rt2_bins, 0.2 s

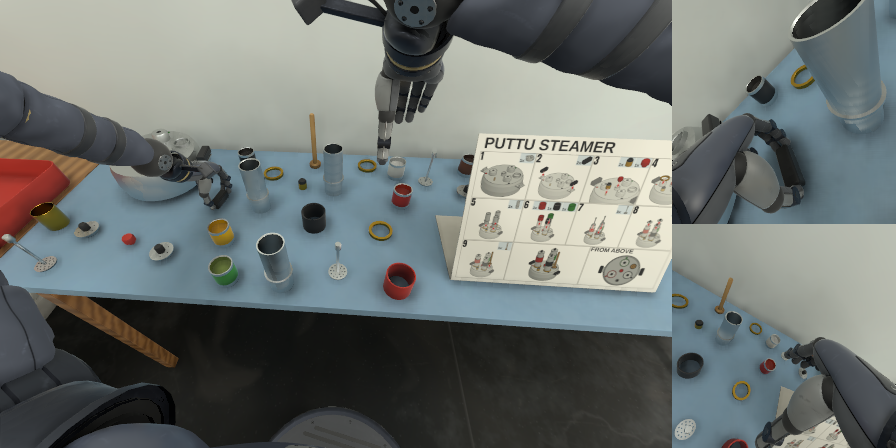R 508 36 308, 0 0 -100, 100 0 0, 96, tips 15 -12 123, 21 106 124, 4 106 125, -13 107 122, -28 104 102. L 572 461 21, 0 0 -100, -100 0 0, 52, tips 15 -14 124, 24 -81 126, 6 -81 125, -10 -40 63, -21 -40 57. Base. Head 14 49. Camera 126 20 529, 64 16 -75, 25 -97 0

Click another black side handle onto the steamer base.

0 128 128 128 128 128 128 0 128 128 128 128 128 128 128 128 128 128 128 128 128 128 128 127 128 137 128 128 128 156 128 126 128 128 131 127 128 130 127 128 128 126 128 127 127 128 128 128 128 128
